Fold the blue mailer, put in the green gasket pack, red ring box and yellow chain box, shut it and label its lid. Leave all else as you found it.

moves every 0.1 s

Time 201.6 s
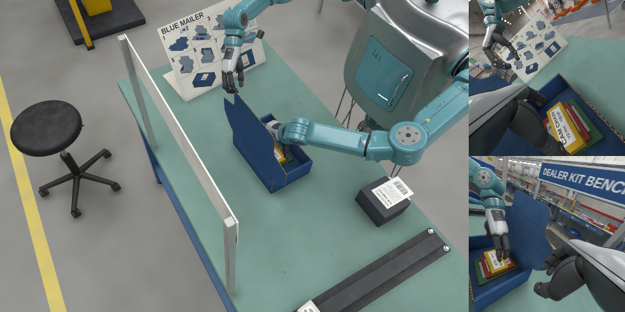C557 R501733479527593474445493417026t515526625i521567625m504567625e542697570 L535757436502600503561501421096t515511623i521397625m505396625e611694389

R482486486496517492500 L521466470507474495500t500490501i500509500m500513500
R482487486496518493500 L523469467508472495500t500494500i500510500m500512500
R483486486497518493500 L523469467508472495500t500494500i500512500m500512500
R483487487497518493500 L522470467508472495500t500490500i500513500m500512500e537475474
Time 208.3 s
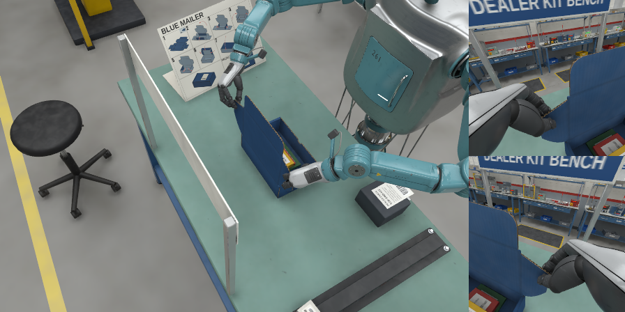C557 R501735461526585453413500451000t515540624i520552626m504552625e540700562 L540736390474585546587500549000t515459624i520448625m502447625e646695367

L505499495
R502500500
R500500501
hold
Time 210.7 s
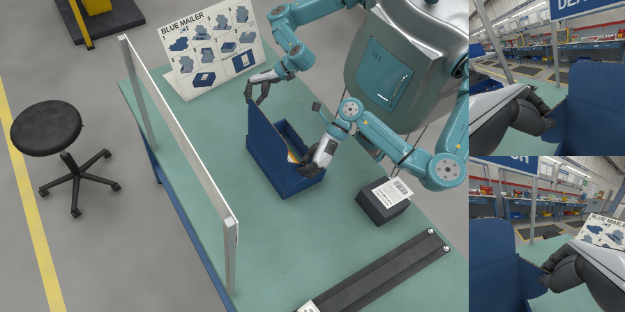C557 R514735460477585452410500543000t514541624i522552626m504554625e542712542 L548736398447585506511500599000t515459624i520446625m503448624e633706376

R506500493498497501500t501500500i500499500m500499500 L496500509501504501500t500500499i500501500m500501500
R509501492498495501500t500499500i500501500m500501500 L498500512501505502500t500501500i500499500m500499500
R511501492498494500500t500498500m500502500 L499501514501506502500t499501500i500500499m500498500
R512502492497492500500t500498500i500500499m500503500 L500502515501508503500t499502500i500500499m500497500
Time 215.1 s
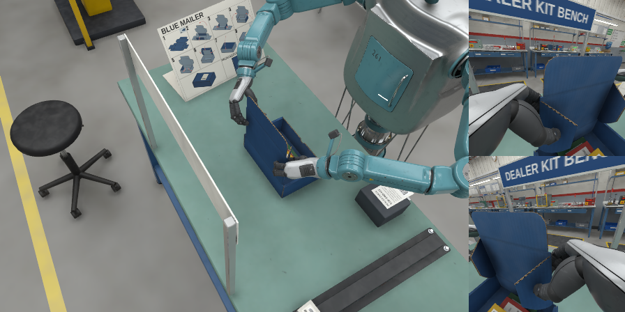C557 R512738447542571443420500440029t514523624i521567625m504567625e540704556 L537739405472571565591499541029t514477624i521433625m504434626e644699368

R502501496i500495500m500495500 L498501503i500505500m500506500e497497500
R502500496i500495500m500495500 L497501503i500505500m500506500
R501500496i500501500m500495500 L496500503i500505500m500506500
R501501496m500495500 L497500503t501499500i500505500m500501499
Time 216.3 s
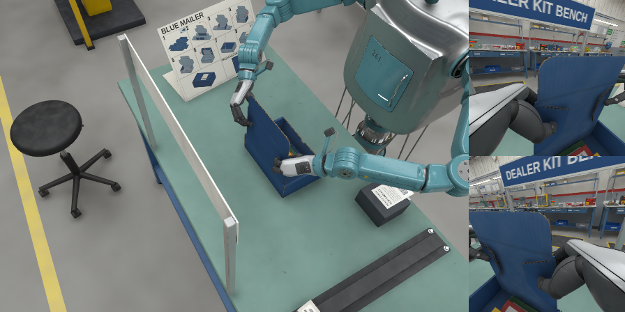C557 R513738444542571443420500440003t516536622i521555623m505554623e540705554 L535739407471571565591499541003t515465622i521447623m504447623e642699369

Rt499504500i500494499 Lt500493498i500507498m501505499
Rt499506499i500494498m500494499 Lt500490498i500508498m501505499
Rt499507498i500494498 Lt500489497m500505499
R500499501t499509497i500493498m500494498 Lt500488497
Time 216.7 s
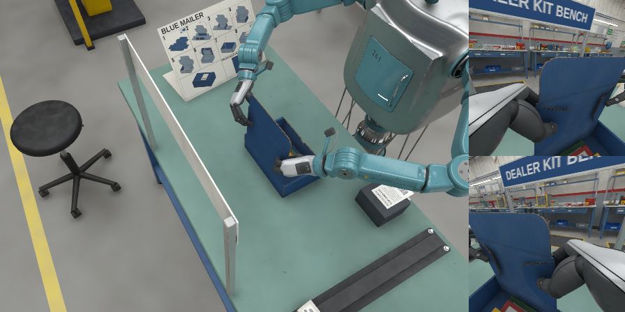C557 R513738444542571443420500440002t515535623i521553623m504552624e540705554 L535739406471571565591499541003t515467623i522448624m504449625e642699369

Rm500494498 Lt500487496i499508497m500506498
Rt499510497i499493498 Lt500486496i499509497
Rm501493497
Rt499511497i499493497
Rt500508498i500495498m500495498 Lt500490497i499506497m500504498
R500500501t500503499i500499499m500499499 L502500500t500497499i499501499m500501499
R500500502t500499500i500501500m499501500 Lt500501500i500499500m500499500
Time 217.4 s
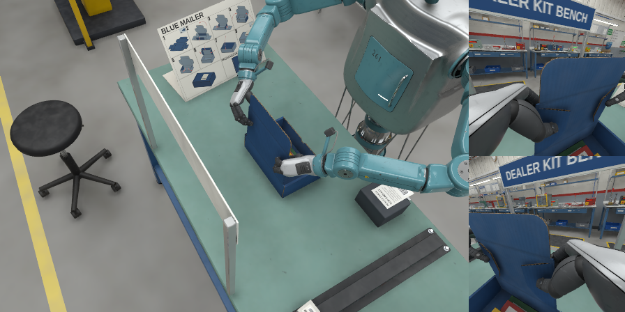C557 R513738445542571443420500440002t515534623i521552624m504551625e540705554 L535739406471571565591499541003t515467624i522449625m504449625e642699369

R500500503i500502500m500502500 L503500499i500499500m500499500
R500499505t500498500i500502500m500502500 L504500498t500502500i500498500m500498500
R500500505t500499499i500502500m500502499 L505500497t500501499i500498499m500498499
R499500505t500495499i500508500m500508499 L504500496t500505499i500492499m500492499
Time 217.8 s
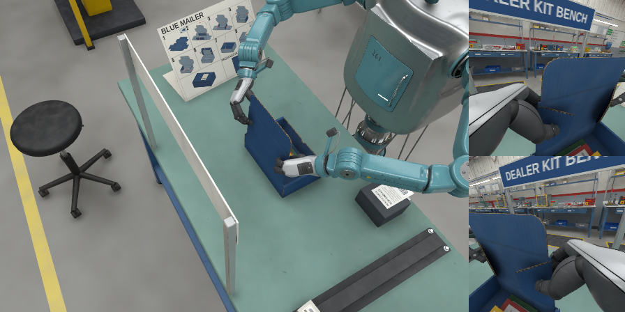C557 R513738446542571443420500440011t515529624i521556624m504555625e540705555 L536739406471571564591499541012t515472624i522444625m504445626e643699369

R499500504t500490500i500515501m500514500 L504500496t500510499i500484499m500486499
R498500505t500489500i500516500m501517499 L503500496t500511500i500483500m500484499
R498500506t500490500i500509500m501511500 L504500496t500510500i499490500m500489500
R497500507t501494500i500502500m500503500e500496506 L505500494i499498501m500496501
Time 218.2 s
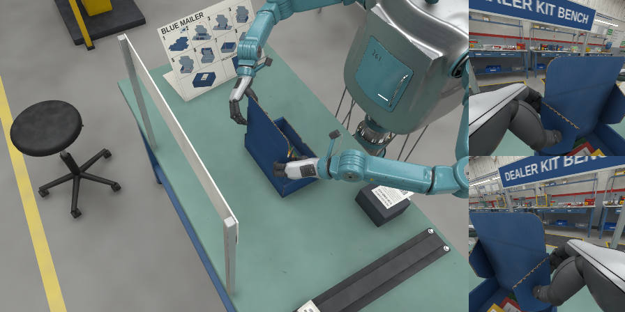C557 R512738448542571443420500440038t514518624i521572625m504572624e541704557 L538739404471571564591499541039t515483624i521427625m504429624e645699368

R496500508i500498501m500499501 L506500492i500502501m500500501
R495500509t501502501 L506500491
R493500510t500504501 L505500490t500497501m500501500
R492500510t500505501 L504500489t500495501
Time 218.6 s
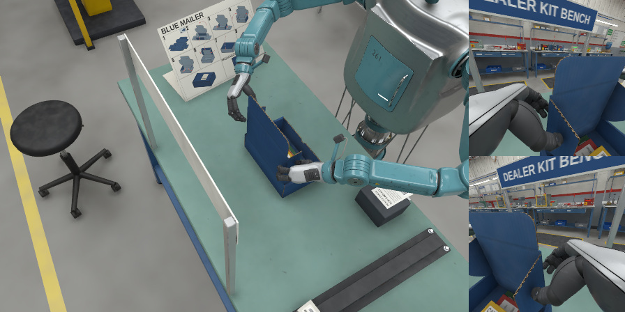C557 R510738452542571443420500440038t515518624i521570626m504571625e541703560 L540739400471571565591499541041t515485624i521429626m504429625e648698367

R491500510t500505500 L505500487t500494501
R490500512t500504500 L507500485t500495500
R487500515 L508500482t500495500
R487500516 L507500481
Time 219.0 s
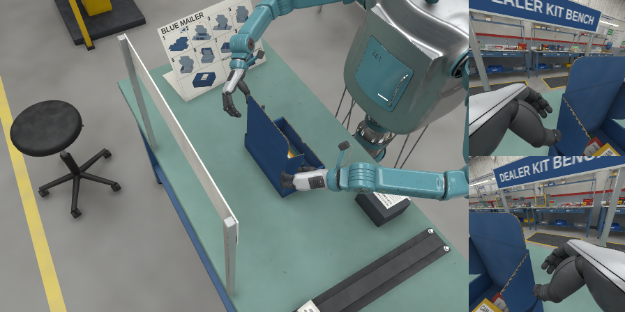C557 R505738458542571443420500440033t515522624i521570626m504571625e541703562 L543739394471571564591499541034t515479625i521429626m504429625e651698366

R492500510 L504500488
R497500503
hold
hold
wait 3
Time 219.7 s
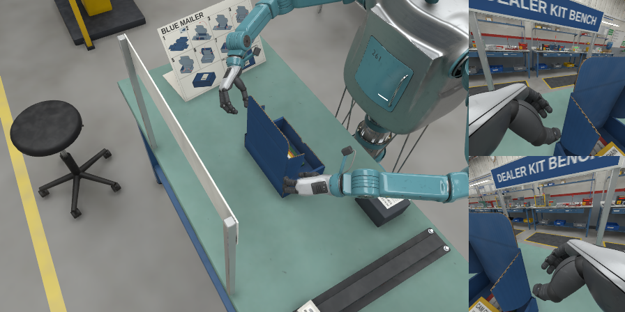C557 R503738460542571443420500440032t515523624i521570626m504571625e542703563 L544739391471571565591499541032t515477625i521429626m504429625e652698366

hold
R502480502502501501500t500503500i500497500m500497500 L501510496496505499500t500503500i500497500m500497500
R505458504503501502500t500506499i500496499m500498500 L503519492492511498500t500509500i500492500m500491500
R506448504504501504500t500502500i500498500 L504523493491514497500t500514500i500486500m500486500
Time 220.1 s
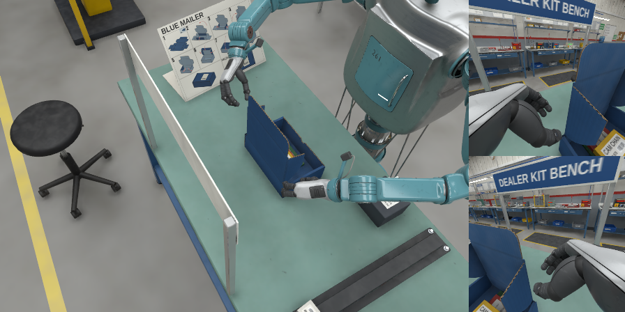C557 R505727461540573445419500441026t516527624i521567625m504569625e541699565 L545744388479576562595500532043t515482625i521424626m504424625e651699367

R508450502504502504500t500505499i500496499m500498499e494472506 L503523496492514497500t500517500i500483500m500484500
R514454492504503506500t501512497i500492498m500496499 L502524499494512498500t500518500i500482500m500483500
R520460481505504509500t500502500i500499500m500499500 L501523502495510499500t500518500i500483500m500482500
R525466471505505511500t499496501i500503501 L500522506496508499500t500517498i500485498m500483499
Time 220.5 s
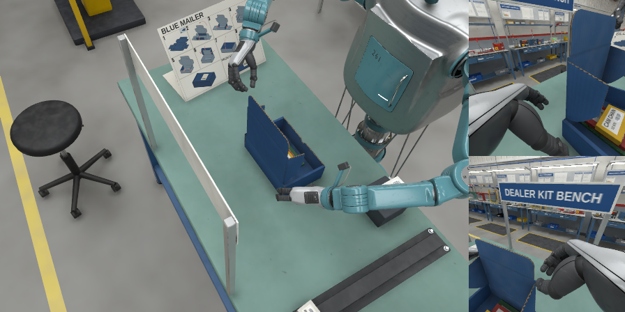C557 R510710458531580448417496445015t516534623i521562624m504566624e538689565 L546753388491581558599500516082t515501625i522404626m504405626e646704370

R527471467504505511500 L499520510498506499500i500491498m500489500e491506506
R526478464503504511500 L499518512500505500500e492506506
R523486463502503510500i500501500 L499517512500505500500m500498500
R519495463502502509500t500499500 L499518512500505500500
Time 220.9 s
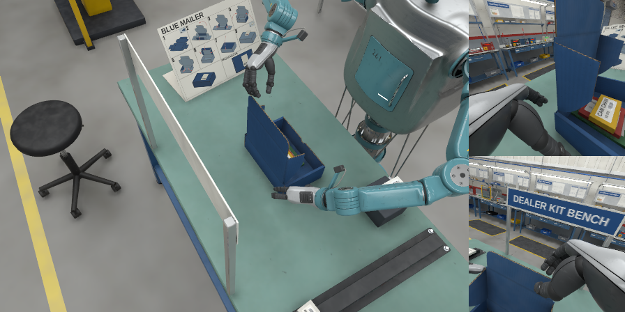C557 R521701441513586451415484450025t515527624i521567625m504567625e534684550 L546762393497582557600499507096t515512623i521398626m504394625e642707372

R516501464501502508500 L498517512500504500500
R515504465501501507500 L498517512500504500500
R514504467501501507500 L499516511500504500500
R509503479 L499510508
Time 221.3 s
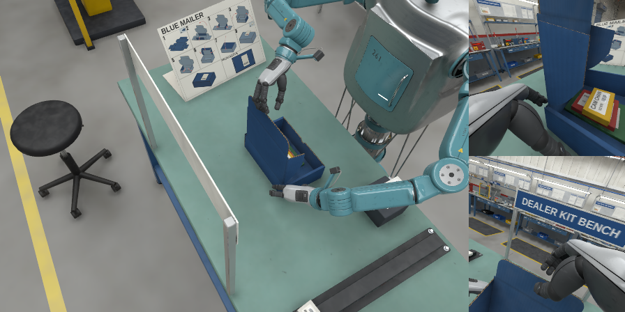C557 R526702427503588453416476451026t515526624i521567625m504567625e534684534 L546769398500582558600499501096t515512623i521398626m504393625e639711376

L500503502499501500500
L500500501
hold
hold
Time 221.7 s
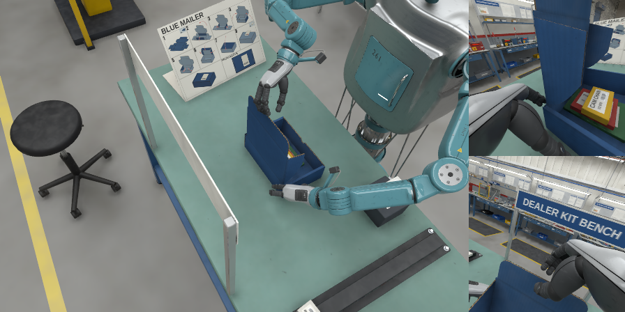C557 R526702426503588453416476451026t515526624i521567625m504567625e535684532 L546769399500582557600499500096t515512623i521398626m504393625e638712376

hold
L500500500
hold
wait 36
R499506496e500499498 L500502504
